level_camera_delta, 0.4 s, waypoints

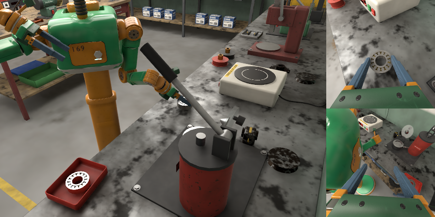R -343 309 803, 74 67 10, 15 -2 -99, 80. L 80 609 961, 61 70 36, 51 0 -86, 62. Camera 637, -2 56 83, 100 3 0

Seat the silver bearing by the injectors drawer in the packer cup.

R500500500 L514457470500517500490
